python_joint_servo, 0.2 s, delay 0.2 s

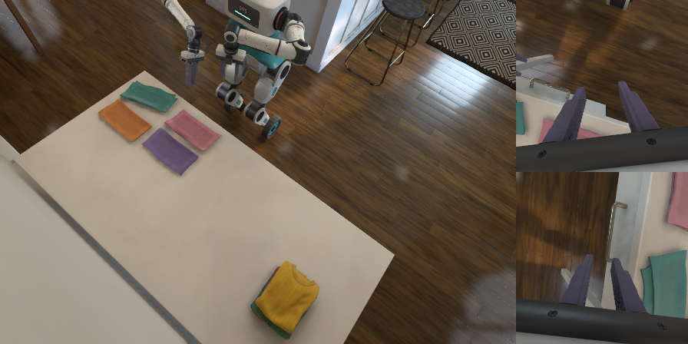R joints 98 34 -110 116 -119 59 0, 496 -66 824, 44 21 -87, 89 -2 45, 30. L joints 110 40 -91 101 -71 96 -91, 438 161 982, 0 -5 -100, -44 89 -4, 53. Torso joints 281. Base. Camera 1310 903 2128, -42 -23 -88, -62 78 9
right.servo_j([1.706, 0.601, -1.911, 2.024, -2.073, 1.032, 0.007])
right.gripper.move(0.030)
left.servo_j([1.923, 0.702, -1.595, 1.770, -1.242, 1.676, -1.591])
left.gripper.move(0.053)
torso.move(0.281)
base.move(0.000, 0.000, 0.000)

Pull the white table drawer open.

right.servo_j([1.585, 0.522, -1.936, 1.931, -2.300, 0.976, 0.097])
left.servo_j([1.926, 0.769, -1.555, 1.803, -1.247, 1.749, -1.895])
